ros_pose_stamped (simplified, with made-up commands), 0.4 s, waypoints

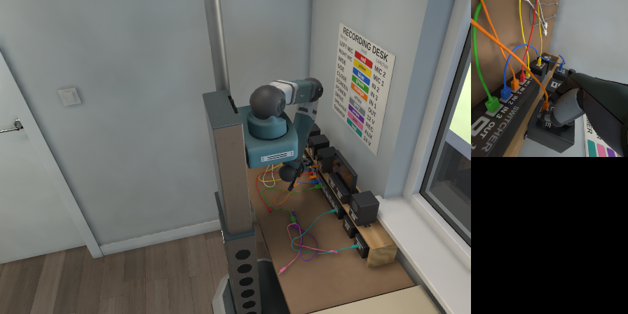R 335 219 140, 89 5 -46, -3 100 5, 6, tips 15 32 124, 15 61 126, 7 45 63. Base. Camera -206 -1003 1219, 11 79 -60, 98 -20 -9
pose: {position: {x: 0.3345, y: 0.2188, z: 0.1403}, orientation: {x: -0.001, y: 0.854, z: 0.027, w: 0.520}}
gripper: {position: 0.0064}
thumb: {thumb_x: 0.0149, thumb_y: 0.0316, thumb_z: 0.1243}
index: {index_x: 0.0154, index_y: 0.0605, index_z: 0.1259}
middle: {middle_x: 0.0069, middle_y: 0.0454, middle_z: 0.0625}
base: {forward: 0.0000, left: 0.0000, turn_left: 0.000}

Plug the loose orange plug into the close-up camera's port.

pose: {position: {x: 0.3397, y: 0.2202, z: 0.1402}, orientation: {x: -0.006, y: 0.854, z: 0.032, w: 0.520}}
gripper: {position: 0.0000}
thumb: {thumb_x: 0.0165, thumb_y: 0.0509, thumb_z: 0.1177}
index: {index_x: 0.0186, index_y: 0.0414, index_z: 0.1191}
middle: {middle_x: 0.0068, middle_y: 0.0454, middle_z: 0.0624}
base: {forward: -0.0001, left: 0.0000, turn_left: 0.000}
